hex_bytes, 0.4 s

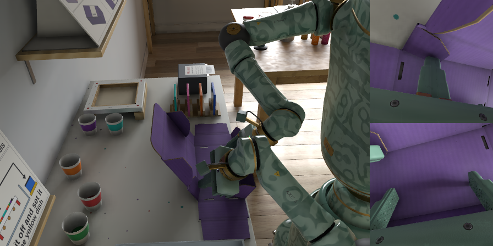R 95 638 651, -69 72 -1, -1 0 100, 104. L 24 629 571, -50 80 35, 1 -39 92, 0. Base. Camera 1456, -2 60 80, 100 4 0

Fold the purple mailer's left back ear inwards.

8008008008008008000E988A81B55B7CF7448CAFFA800800800
